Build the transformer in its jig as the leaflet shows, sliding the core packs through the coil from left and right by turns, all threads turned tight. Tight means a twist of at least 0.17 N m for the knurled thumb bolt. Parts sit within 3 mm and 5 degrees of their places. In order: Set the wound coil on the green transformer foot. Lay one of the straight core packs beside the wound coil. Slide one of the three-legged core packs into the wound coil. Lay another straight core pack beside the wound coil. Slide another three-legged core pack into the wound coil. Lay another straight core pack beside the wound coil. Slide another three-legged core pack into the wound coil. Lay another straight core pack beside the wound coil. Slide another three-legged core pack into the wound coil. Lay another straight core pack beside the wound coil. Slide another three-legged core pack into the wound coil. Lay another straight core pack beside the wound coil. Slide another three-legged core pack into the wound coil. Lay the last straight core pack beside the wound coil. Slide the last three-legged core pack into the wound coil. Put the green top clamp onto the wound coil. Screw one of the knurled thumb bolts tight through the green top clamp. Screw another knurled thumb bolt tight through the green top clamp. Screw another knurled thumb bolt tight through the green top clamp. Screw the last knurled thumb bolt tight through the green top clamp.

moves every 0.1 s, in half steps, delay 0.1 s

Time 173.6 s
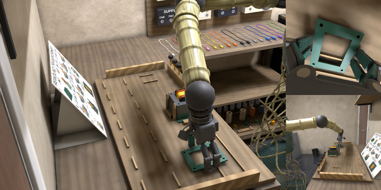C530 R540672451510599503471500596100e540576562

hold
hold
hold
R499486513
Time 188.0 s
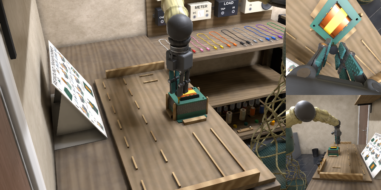C530 R525642506500600500569500427021e527560624

R500520500
R500514500500506500500
R500508500500542500500
R501502499499582501500
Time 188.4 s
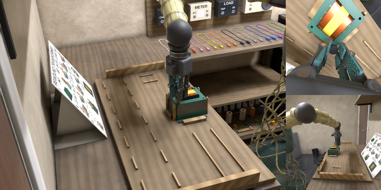C530 R525646506500600500564500423021e526563624

R501502499500598500500
R501502499500600500500
R501502499500602500500
R501502499500602500500e503488497
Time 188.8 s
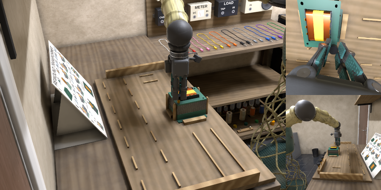C530 R525646506500600500497500400021e527559623

R503502500500602500500
R503502500500602500500
R503502500500600500500
R503502500500568500500
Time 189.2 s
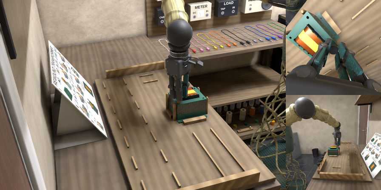C530 R525646506500600500428500430021e528556622

hold
hold
R501502499500500500500
R501502499500500500510
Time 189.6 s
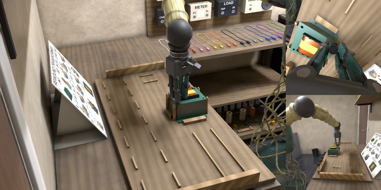C530 R525646506500600500415500447021e528554621

R503502500500500500506
hold
R503496503500502500500
R506496505500504500500
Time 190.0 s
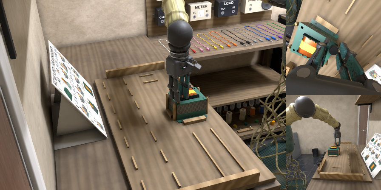C530 R525646507500600500415500447027e528554621

R496498519
R483498536e497510538
R479498532e497512533
R482500511e499504507
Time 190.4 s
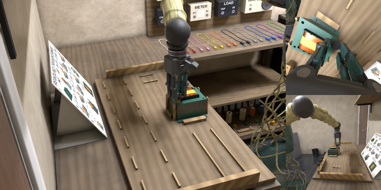C530 R523646511500600500414500449028e528555625

R499500480
R518500460
R526500448
R526500448
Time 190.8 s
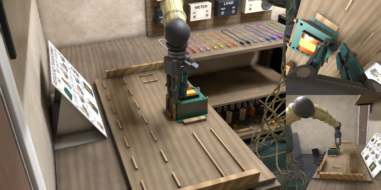C530 R524646507501600501414501448028e528555623

R524500468
R520500494
R504500520
R485500540
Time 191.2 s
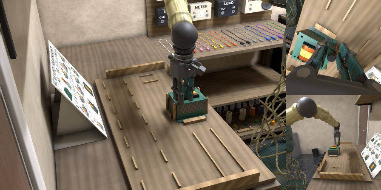C530 R528646502500600500414500448029e528554616

R478500550
R477500552
R477500533
R482500511
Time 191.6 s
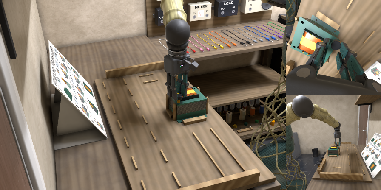C530 R522646511500600500414500448027e528555627

R498500482
R515500460500500500500
R525498449
R528498447
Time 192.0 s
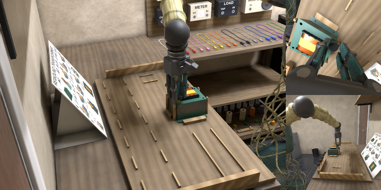C530 R525646506501600500414501448028e528554621

R527500465
R519500491
R502500521e498504523
R485498540e496508543
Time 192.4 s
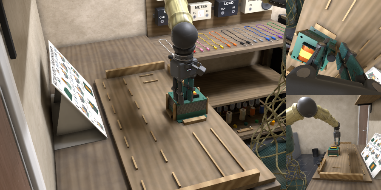C530 R528646502500600500414500448029e529554616

R478498550
R477500552
R479500532
R483500509
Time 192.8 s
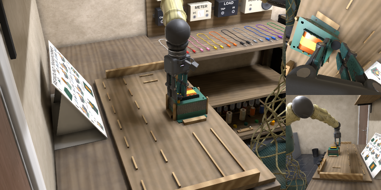C530 R523646511500600499414499449028e528555626

R498500482
R517500461
R525500449
R526500448
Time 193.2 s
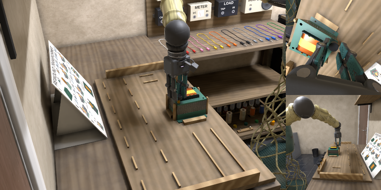C530 R524646507501600500414500448028e528555623

R526500466
R519500491
R504500520
R485500540
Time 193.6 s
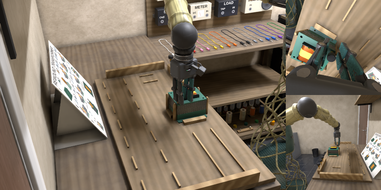C530 R528646502500600500414500448029e528554617

R477500552
R477500552
R479498532
R483500509
